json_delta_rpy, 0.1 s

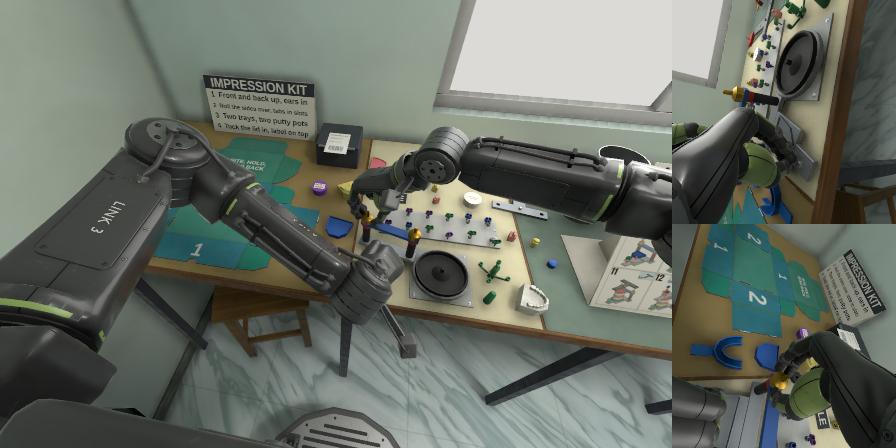R 509 16 95, -1 -1 -100, 51 86 -2, 24, tips 15 27 124, 24 66 125, 6 66 125, -10 40 60, -22 40 54. L 405 -3 27, 28 32 -90, -77 64 -2, 0, tips 10 -40 123, 22 -43 120, 7 -52 124, -10 -41 61, -22 -40 55. Base. Camera 97 12 561, 63 11 -77, 17 -98 0

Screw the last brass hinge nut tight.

{"right": {"position": {"x": -0.2, "y": -0.4, "z": 0.2}, "rotation": {"roll": -0.3, "pitch": 0.0, "yaw": 7.7}, "grip": 0.24, "little": {"little_x": 0.8, "little_y": -1.0, "little_z": 0.9}}}
